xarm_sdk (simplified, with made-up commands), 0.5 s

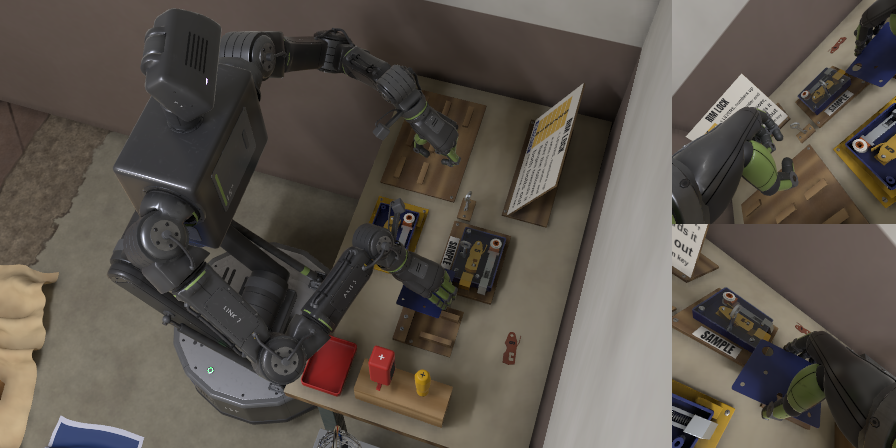R 494 -5 73, 1 6 -100, 100 -1 0, 91, tips 15 -5 124, 21 101 126, 4 100 126, -13 100 122, -28 97 106. L 437 257 153, 0 1 -100, -98 19 0, 16, tips 17 -25 107, 17 -69 108, 6 -43 74, -10 -41 66, -21 -39 60. Base. Camera 669 -725 1755, -22 42 -88, 94 33 -7
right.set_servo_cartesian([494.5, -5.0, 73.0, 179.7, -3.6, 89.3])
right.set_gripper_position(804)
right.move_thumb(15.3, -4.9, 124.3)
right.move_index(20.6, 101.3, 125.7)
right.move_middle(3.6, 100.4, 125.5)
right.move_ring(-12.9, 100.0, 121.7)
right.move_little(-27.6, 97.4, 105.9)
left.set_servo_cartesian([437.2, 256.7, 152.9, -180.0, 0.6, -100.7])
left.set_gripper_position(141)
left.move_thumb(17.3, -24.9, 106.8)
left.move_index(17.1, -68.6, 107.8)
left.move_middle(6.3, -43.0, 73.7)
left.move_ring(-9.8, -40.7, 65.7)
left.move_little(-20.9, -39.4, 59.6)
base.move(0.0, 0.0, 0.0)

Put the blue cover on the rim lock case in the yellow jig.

right.set_servo_cartesian([423.9, 72.4, 74.3, 180.3, -3.7, 89.2])
right.set_gripper_position(671)
right.move_thumb(14.3, 14.1, 125.3)
right.move_index(20.1, 90.1, 128.3)
right.move_middle(3.9, 97.0, 125.4)
right.move_ring(-12.5, 96.1, 122.3)
right.move_little(-27.6, 97.4, 106.4)
left.set_servo_cartesian([436.9, 256.6, 152.9, -180.0, 0.6, -100.7])
left.set_gripper_position(146)
left.move_thumb(16.9, -24.9, 106.7)
left.move_index(16.8, -67.8, 107.7)
left.move_middle(6.3, -43.3, 73.5)
left.move_ring(-9.8, -40.7, 65.6)
left.move_little(-20.6, -39.5, 59.6)
base.move(0.2, -0.1, 0.0)
